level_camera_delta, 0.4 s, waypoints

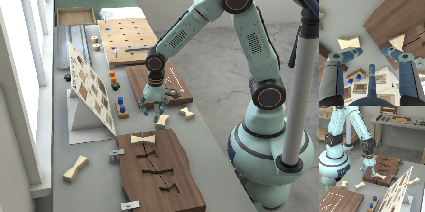R 6 805 1069, 0 100 0, -78 0 -62, 50, tips 0 -33 146, 28 17 146, -29 17 147. Base. Camera 916, 2 58 81, 100 -3 0

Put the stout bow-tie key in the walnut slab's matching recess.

R534514565500449499501t500500500i500500500m500500500 B500500500
